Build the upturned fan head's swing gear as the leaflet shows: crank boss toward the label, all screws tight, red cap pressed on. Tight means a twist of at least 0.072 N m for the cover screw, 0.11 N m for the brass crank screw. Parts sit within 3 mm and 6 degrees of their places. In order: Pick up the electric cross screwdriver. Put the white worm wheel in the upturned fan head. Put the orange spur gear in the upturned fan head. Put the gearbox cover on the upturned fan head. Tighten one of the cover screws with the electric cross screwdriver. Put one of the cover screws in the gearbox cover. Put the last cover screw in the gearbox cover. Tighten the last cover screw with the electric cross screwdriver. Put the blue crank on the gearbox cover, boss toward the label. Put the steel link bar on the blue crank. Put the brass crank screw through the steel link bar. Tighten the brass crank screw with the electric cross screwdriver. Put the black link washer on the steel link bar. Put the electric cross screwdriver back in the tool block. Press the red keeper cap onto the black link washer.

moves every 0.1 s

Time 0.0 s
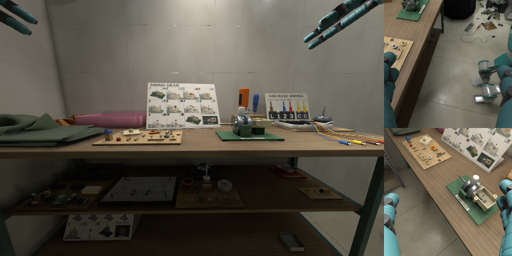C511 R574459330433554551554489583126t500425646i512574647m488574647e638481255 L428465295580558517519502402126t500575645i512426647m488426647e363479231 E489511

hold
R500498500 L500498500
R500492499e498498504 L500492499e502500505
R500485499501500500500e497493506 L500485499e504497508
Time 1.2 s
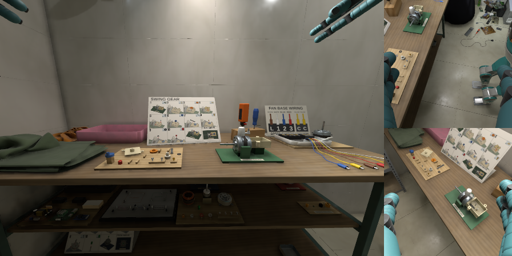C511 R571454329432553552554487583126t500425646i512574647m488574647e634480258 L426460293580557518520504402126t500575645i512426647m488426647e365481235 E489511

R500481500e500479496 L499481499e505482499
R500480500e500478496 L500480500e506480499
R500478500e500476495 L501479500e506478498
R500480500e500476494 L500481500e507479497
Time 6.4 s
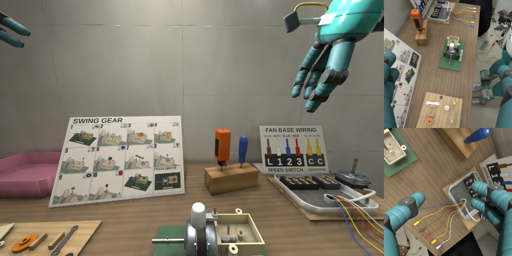C511 R557495315498593537543468584060t500461645i512538646m488538646e625467272 L429471291580558517520502402126t500575645i512426647m488426647e374491230 E489511

B507493500
hold
hold
hold
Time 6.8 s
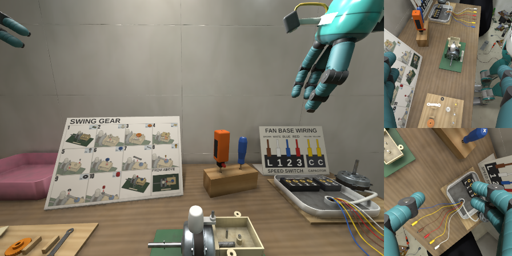C511 R556496315498593537544468584060t500461645i512538646m488538646e624469271 L428473293580558516518502402126t500575645i512426647m488426647e372493233 E489511

hold
hold
hold
hold
hold
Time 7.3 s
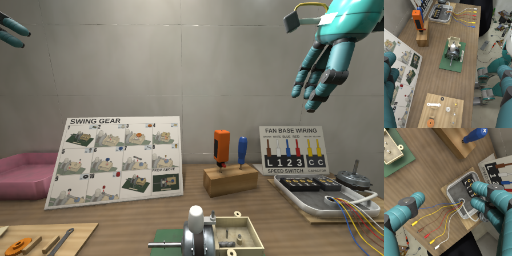C511 R556496315498593537544468584060t500461645i512538646m488538646e624469271 L428473293580558516518502402126t500575645i512426647m488426647e372493233 E489511

E508510
E527535
E549562
E562578
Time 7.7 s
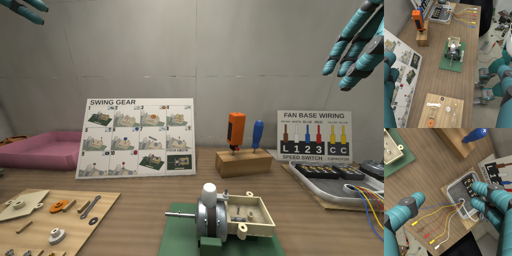C518 R565494308501593537551468580060t500461645i512538646m488538646e628466259 L435470297581558509510502401126t500575645i512426647m488426647e375490242 E496520

E556571
E536546
hold
hold
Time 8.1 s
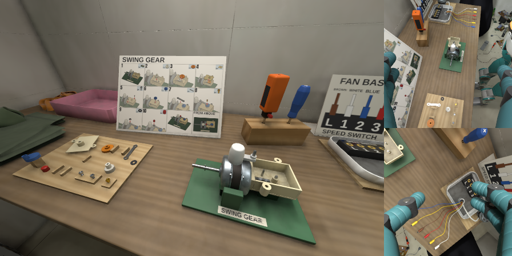C532 R579487295508593536566468568060t500461645i512538646m488538646e632460235 L450464309581558494491502400126t500575645i512426647m488426647e379484266 E505532

hold
hold
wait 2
R496500515497496499500e494497514
R492500531494491498500e486494528
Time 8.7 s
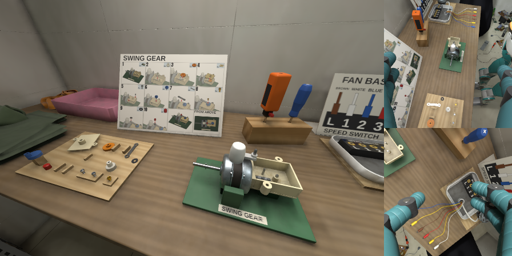C532 R579487297508593535564468570060t500461645i512538646m488538646e631459236 L450463310581558493490502401126t500575645i512426647m488426647e380484267 E505532

R488501544492487497500e479494538
R486501550491484497500e473492542
R486505552490483498500e469497544
R487509552490483498500e466497542
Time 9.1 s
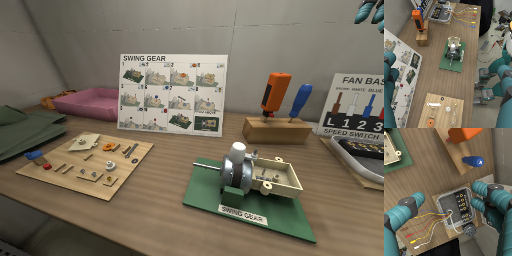C532 R573488317505597522546478586060t500461645i512538646m488538646e620457254 L450464310581558493490502401126t500575645i512426647m488426647e380484267 E505532

R487517550490482498500e464498538
R488523547490481499500e461503535
R489531543491481500500
R491537538491483501500
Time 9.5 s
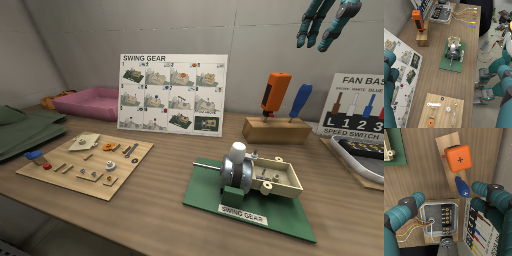C532 R568496335502600509523491597060t500461645i512538646m488538646e603458270 L450463310581558493490502401126t500575645i512426647m488426647e380483267 E505532

R493533528493486501500
R495523518496490501500
R498512509
hold
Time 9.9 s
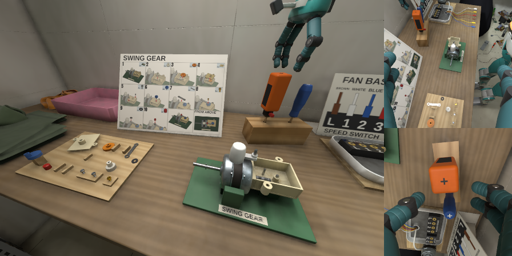C532 R565507345500600499505501600060t500461645i512538646m488538646e592462277 L450463310581558493490502401126t500575645i512426647m488426647e380484267 E505532

hold
hold
R495503498501498500500
R489505496501496500500t500505500i500496500m500496500
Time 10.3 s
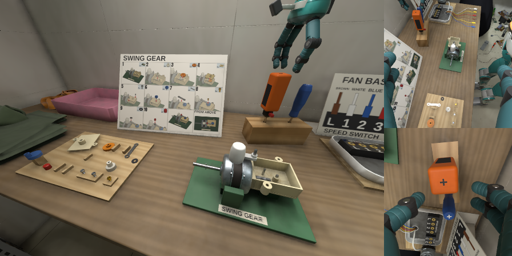C532 R564508346500600501504499600060t500461645i512538646m488538646e592462277 L450463310581558493490502401126t500575645i512426647m488426647e380484267 E505532

R490512496501497500500t500502500i500498500m500498500
R494518498t500506500i500495500m500495500
R498523499500499500500t500499500i500500501m500500501
R499523500t500499500i500501500m500501500
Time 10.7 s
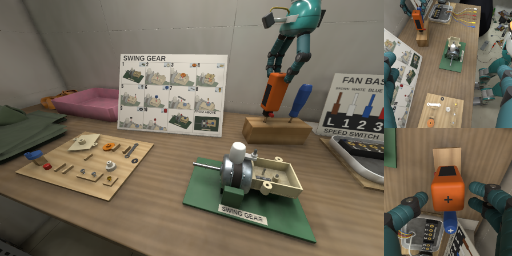C532 R561515345500600501501499600052t500465645i512535647m488535647e593466276 L450463310581558493490502401126t500575645i512426647m488426647e380484267 E505532

R500523500i500501500m500501500
R501522500
R501518500
R500513500
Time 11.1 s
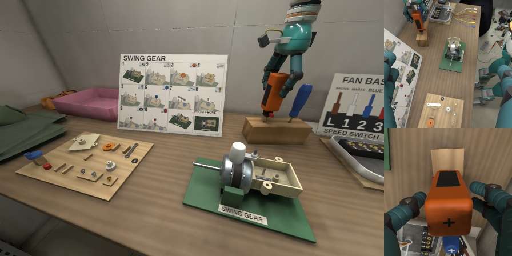C532 R562525345500600501501499600055t500463645i512536647m488536647e593470276 L450463310581558493490502401126t500575645i512426647m488426647e380484267 E505532

hold
R500502500
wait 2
Rt500504500i500496500m500496500
Rt500505500i500495500m500495500
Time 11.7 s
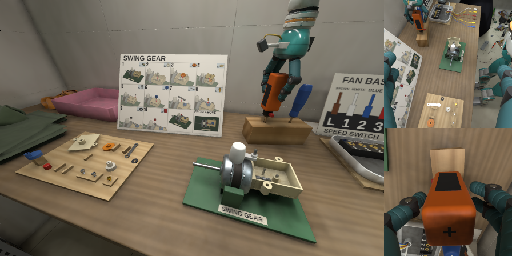C532 R562526345500600501501499600055t500463645i512536647m488536647e593471276 L450463310581558493490502401126t500575645i512426647m488426647e380484267 E505532

Rt500505500i500495500m500495500
Rt500505500i500495500m500495500
Rt500505500i500495500m500495500
Rt500505500i500495500m500495500
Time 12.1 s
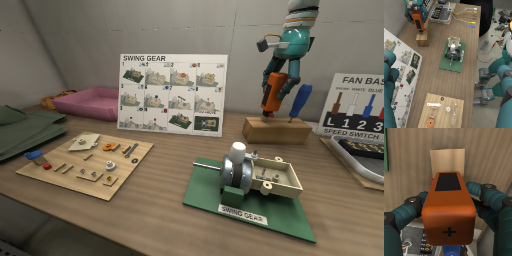C532 R562526345500600501501499600042t500470645i512529647m488529647e593471276 L450463310581558493490502401126t500575645i512426647m488426647e380484267 E505532

Rt500505500i500498500m500495500
Rt500505499i500496499m500496499
Rt500517494i500486496m500487496
Rt500527489i500478493m500478493
Rt500530487i500476492m500476492
Rt500530487i500475492m500475492
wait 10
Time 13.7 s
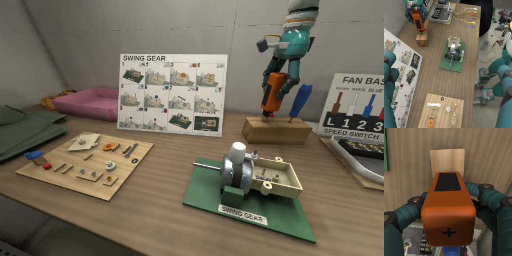C532 R562526345500600502501498600036t500474645i512527646m488526646e593471276 L450463310581558493490502401126t500575645i512426647m488426647e380484267 E505532

R500490500
R500480500
R500471500
R500467499
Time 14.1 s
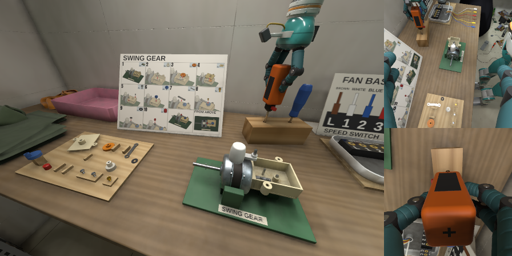C532 R562519344500600502501498600036t500474645i512527646m488526647e593468276 L450463310581558493490502401126t500575645i512426647m488426647e380484267 E505532

R500466500
R499466498500501500500
R495468485500505500500
R492469472500510500500
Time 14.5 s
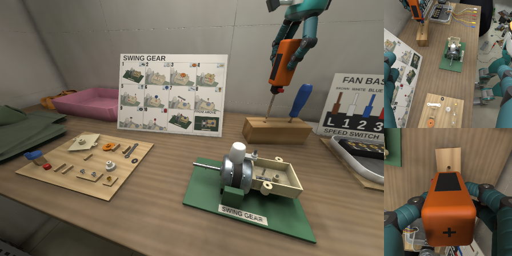C532 R561507343500600502502498600036t500474645i512527646m488526647e594461275 L450463310581558493490502401126t500575645i512426647m488426647e380484267 E505532

R490470462500514500500e522486486
R489472456499516501500e523480483
R492476453499517501500e525474479
R498479451499518501500e526477477
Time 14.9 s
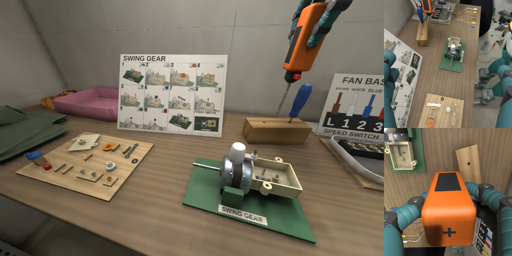C532 R557494324500600502526498597035t500474645i512527646m488526647e605453268 L450464310581558493490502401126t500575645i512426647m488426647e380484267 E505532

R509485451498519501500e529486473
R519489453499519501500e532491468
R528494455499518500500e533493462
R533498456499517500500e532495458
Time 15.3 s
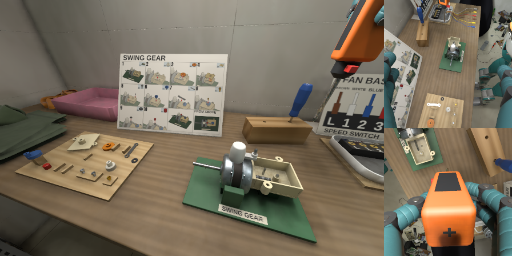C532 R564489303501600501551499586035t500474645i512527646m488526647e618447254 L450463310581558493490502401126t500575645i512426647m488426647e380483267 E505532

R534498458499517501500e530493453
R535500458498517501500e527491449
R535498459499517500500
R533499460499516500500
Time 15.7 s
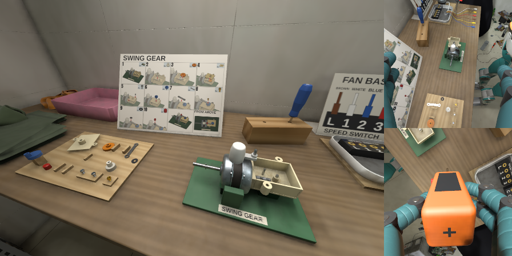C532 R577489288500600501569500573035t500474645i512527646m488526647e630444232 L450463310581558493490502401126t500575645i512426647m488426647e380484267 E505532

R526499468499513500500
R518499478499509500500
R509499490
R503499497
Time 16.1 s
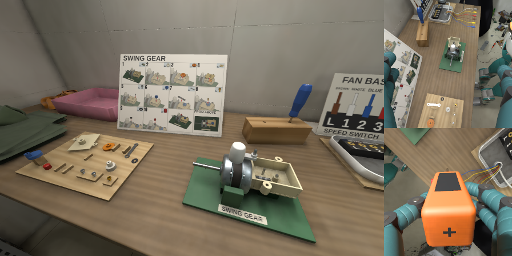C532 R587489275500600500580500560035t500474645i512527646m488526647e633441217 L450463310581558493490502401126t500575645i512426647m488426647e380484267 E505532

hold
hold
L495512502497493505500
L490525504493486510500
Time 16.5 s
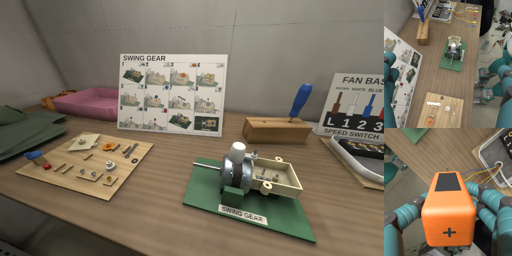C532 R588489275500600500580500560035t500474645i512527646m488526647e633441217 L450464310581558494491502400126t500575645i512426647m488426647e379483266 E505532

L486535506491479513500
L484540507491475514500
L483543507491472514500
L483544507492471513500
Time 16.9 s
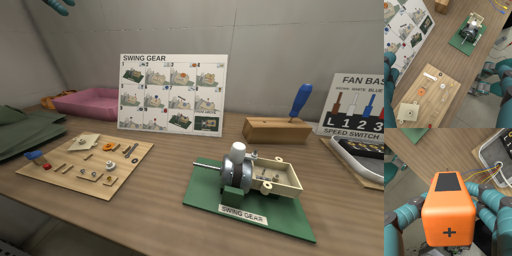C532 R588489275500600500580500560035t500474645i512527646m488526647e633441217 L443483313565575512530489405126t500575645i512426647m488426647e371482256 E505532

L483544507493471512500
L483544507494470511500
L483544508496469510500
L484544508498468508500
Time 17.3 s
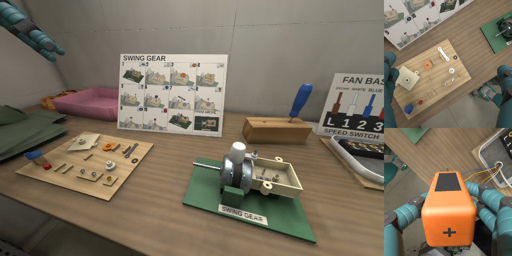C532 R588489275500600500580500560035t500474645i512527646m488526647e633441217 L435502317541586529570490430126t500575645i512426647m488426647e366481248 E505532

L484544507500468507500e497508490
L484542507501470507500e500513494
L488534506502476505500
L491523504502482503500
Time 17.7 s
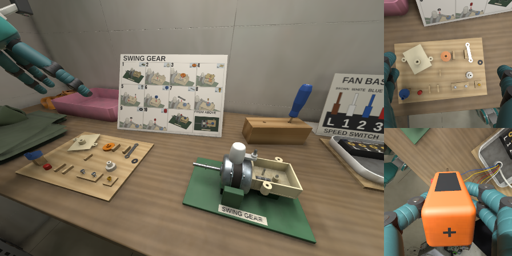C532 R588489275500600500580500560035t500474645i512527646m488526647e633441217 L428520320517589543594499465126t500575645i512426647m488426647e366486245 E505532

L495513502501490501500
hold
L500500500
hold
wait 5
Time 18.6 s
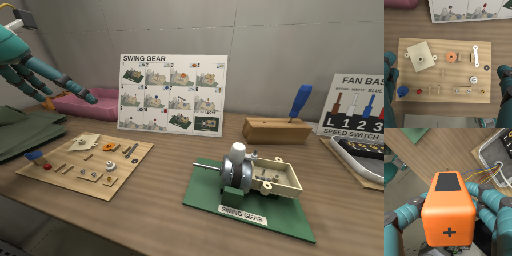C532 R588489275500600499580500560035t500474645i512527646m488526647e633442217 L427523321513588545596500474126t500575645i512426647m488426647e366487244 E505532

hold
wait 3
L502503498499503503500t500496500i500504500m500504500
L505506496497507505500t500488500i500512500m500512500
L507509495496510506500t500488500i500512500m500512500
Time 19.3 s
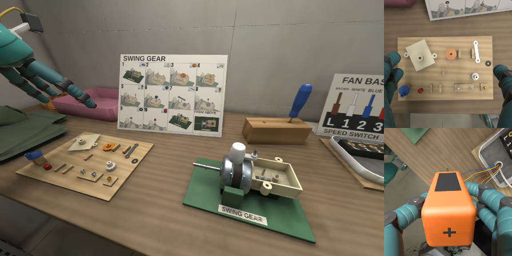C532 R588489275500600500580500560035t500474645i512527646m488526647e633442217 L427524320511590543595503469121t500570646i512432647m488432647e367487246 E505532

L508510495495511506500t500490500i500511500m500511500
L508510494495512507500t500493500i500511500m500511500
L508510494495512507500t500495500i500511500m500511500
L508511493495512506500t500495500i500511500m500511500
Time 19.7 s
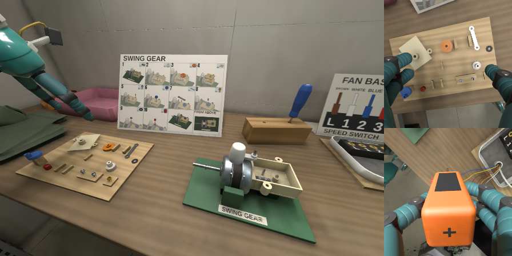C532 R588489275500600499580500560035t500474645i512527646m488526647e633442217 L431529317509593535587509452095t500558646i512446647m488446647e369488250 E505532

L508511493495512506500t500494500i500511500m500511500
L508511494494513506500t500492500i500511500m500511500
L509511494494513506500t500492500i500511500m500511500
L509511494494512505500t500491500i500512500m500512500
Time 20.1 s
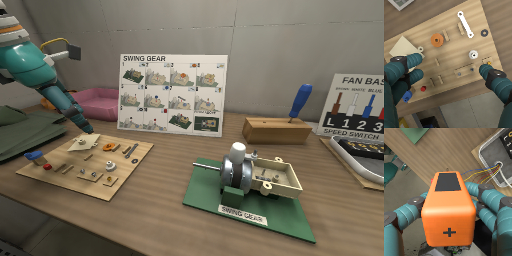C532 R588489275500600499580500560035t500474645i512527646m488526647e633442217 L434534314506597525576512436074t500550646i512459647m488459647e372489255 E505532

L508510494494512505500t500491500i500512500m500512500
L508510494494513504500t500491500i500512500m500512500
L509511493494513504500t500491500i500513500m500513500
L508511494494513504500t500489500i500513500m500513500
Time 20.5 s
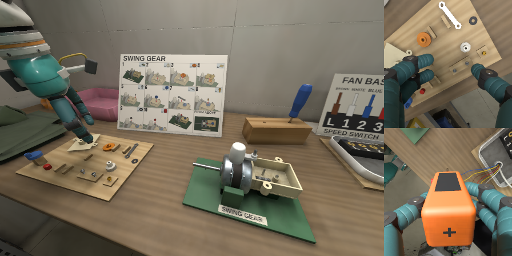C532 R588489275500600500580500560035t500474645i512527646m488526647e633442217 L439539311503599514559510420046t500538646i512476647m488476647e376491259 E505532

L508511494494513504500t500488500i500506500m500506500
L508512494494513503500t500487499i500506499m500506499
L508513494494513502500t500486499
L507516494495512502500t500497499
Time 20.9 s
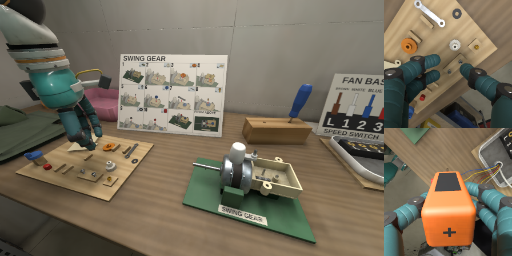C532 R588489275500600499580500560035t500474645i512527646m488526647e633442217 L442544308501600505542504409023t500522645i512483646m488483646e380493263 E505532

L507519495495510502500t500489496i500511497m500511497
L505521497496507502500t500495500i500501500m500501500
L503522498498505501500t500490497i500505498m500505498
L501519498t500502502i500496502m500496502
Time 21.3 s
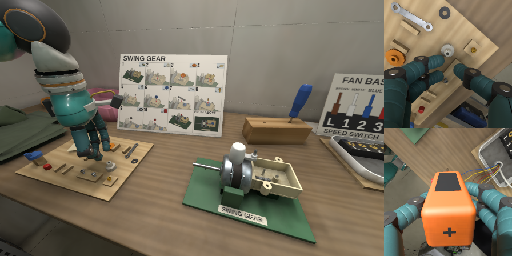C532 R588489275500600499580500560035t500474645i512527646m488526647e633442217 L444554307499600500533500405010t500515643i512488645m488488645e383497265 E505532

L500513499t500498500i500501500m500501500
Lt500492497i500507498m500507498
Lt500501501i500498501m500498501
L500500500
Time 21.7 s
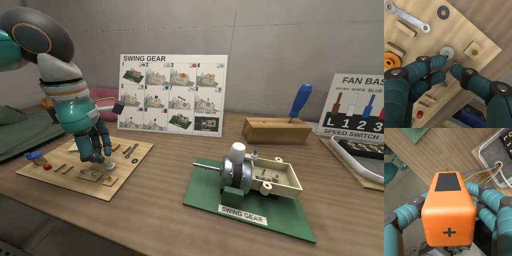C532 R588489275500600500580500560035t500474645i512527646m488526647e633442217 L444556307499600500533501405004t500511643i512490645m488490645e383498264 E505532

hold
L499501500
L500504500
L500508501499500500500i500499500m500499500
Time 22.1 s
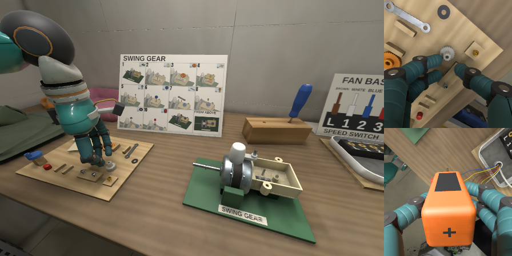C532 R588489275500600500580500560035t500474645i512527646m488526647e633442217 L444557307499600500533500406015t500517645i512485647m488485647e383499264 E505532

L501511501
L501513500e502509498
Rm500475491 L500512499e501509497
L500508500
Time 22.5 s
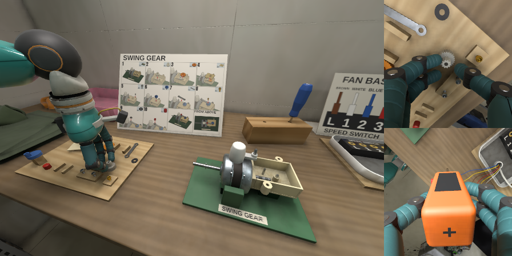C532 R588489275500600499580500560035t500474645i512527646m488526647e633441217 L444562307499600499533500406016t500517645i512484647m488484647e384502263 E505532

L500502501
hold
hold
Lt500495500i500506500m500506500
hold
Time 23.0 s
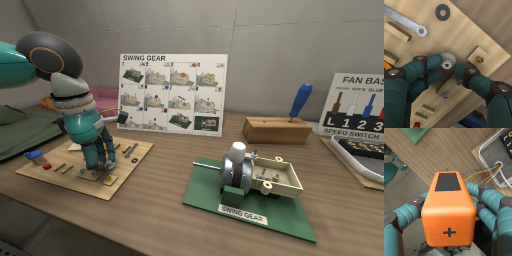C532 R588489275500600500580500560035t500474645i512527646m488526647e633441217 L444562307499600499533500406011t500515645i512486647m488486647e384502263 E505532

Lt500495500i500506500m500506500
Lt500495500i500506499m500506499
Lt500501500i500501500m500506500
Lt500499500i500502499m500503500
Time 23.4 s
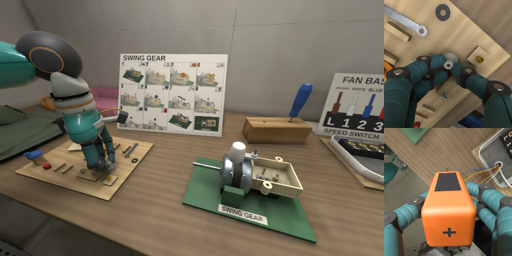C532 R588489275500600500580500560035t500474645i512527646m488526647e633441217 L444562307499600499533500406005t500513646i512489647m488493647e384502263 E505532

Lt500496498i500505498m500501499
Li500504498
Li500505498m500500499
hold
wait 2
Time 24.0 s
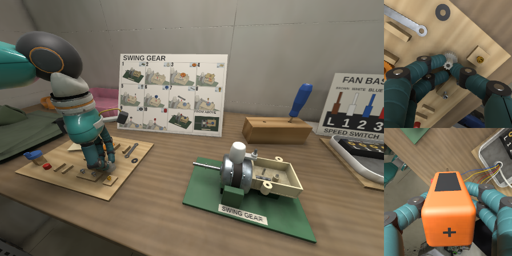C532 R588489275500600499580500560035t500474645i512527646m488526647e633441217 L444562307499600499533500406002t500511645i512489647m488494646e384502263 E505532

L500494500
L500485500500501500500
L500470500500504500500
L503458500500507500500
